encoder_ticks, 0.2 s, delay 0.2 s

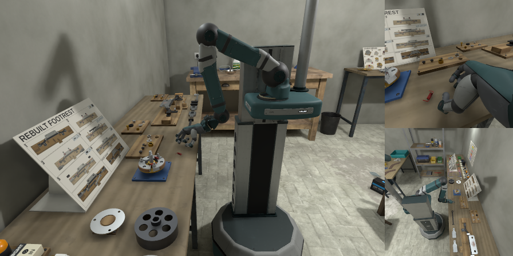R joints 86 54 142 -73 60, 130 -427 21, 56 -47 -68, -63 -77 1, 19, tips 17 23 106, 17 71 108, 6 44 74. Torso joints 699. Base. Camera 1069 -342 508, -92 -3 -39, -2 100 -4
3022,2660,3661,1217,2732,19,17,23,106,17,71,108,6,44,74,699,0,0,2048

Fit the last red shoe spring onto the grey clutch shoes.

3019,2660,3661,1217,2732,19,17,23,106,17,71,108,6,44,74,699,5,0,2048
